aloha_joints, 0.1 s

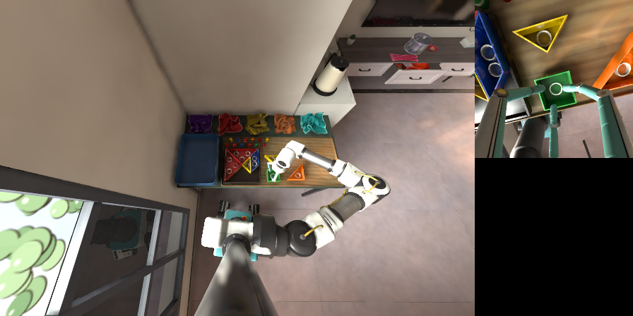R joints 82 60 -100 119 -104 77 10, 391 -207 789, 0 0 -100, -63 -78 0, 44, tips 0 -28 200, 24 14 200, -25 14 199. Torso joints 331. Base. Camera 76 -3 1830, 36 5 -93, 11 -99 -1
[1.437, 1.047, -1.737, 2.072, -1.824, 1.336, 0.170, 0.25, 0.000, -0.028, 0.200, 0.024, 0.014, 0.200, -0.025, 0.014, 0.199, 0.331, 0.000, 0.000, 0.000]

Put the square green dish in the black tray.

[1.429, 1.043, -1.741, 2.066, -1.832, 1.329, 0.171, 0.25, 0.000, -0.028, 0.200, 0.024, 0.014, 0.199, -0.025, 0.014, 0.199, 0.331, 0.000, 0.000, 0.000]
